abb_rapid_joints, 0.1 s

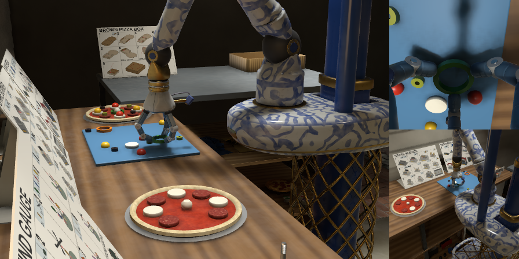R joints -13 33 -26 127 33 25 -94, 414 -62 37, 0 -1 -100, 58 81 0, 47, tips 0 -32 135, 27 16 134, -27 16 135. Torso joints 522. Base. Camera 743 1281 459, -30 -91 -27, -95 31 -1
MoveAbsJ [-13.0,33.3,-25.9,127.4,33.0,25.4,-94.0], vmax, fine, tool0;
g_MoveTo 46.7;
Set_thumb [0.0,-32.0,135.2];
Set_index [27.0,15.6,134.2];
Set_middle [-26.6,15.8,134.6];
Set_torso [522.4];
Set_base [0.0,0.0,0.0];

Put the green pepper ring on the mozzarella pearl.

MoveAbsJ [-14.4,31.9,-27.5,127.4,31.4,27.1,-92.5], vmax, fine, tool0;
g_MoveTo 31.6;
Set_thumb [0.0,-27.1,133.7];
Set_index [21.5,12.3,131.6];
Set_middle [-20.5,11.9,131.7];
